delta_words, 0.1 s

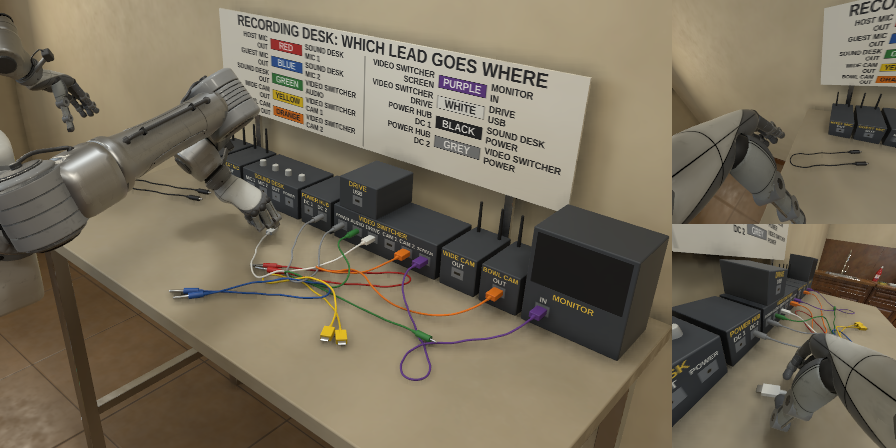R -163 721 1411, 26 91 33, 79 0 -61, 13, tips 16 30 122, 18 72 124, 7 47 80, -11 43 71. L -614 516 1579, 42 91 -2, -6 0 -100, 104, tips 9 10 133, 25 -112 135, 6 -113 135, -11 -113 131. Base. Camera 1609, 0 45 89, 100 0 0

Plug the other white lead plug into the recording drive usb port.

R right 3 down 3 ccw 4 open 1t500499500i500500500m500500500r500500500 L right 0 B500500500
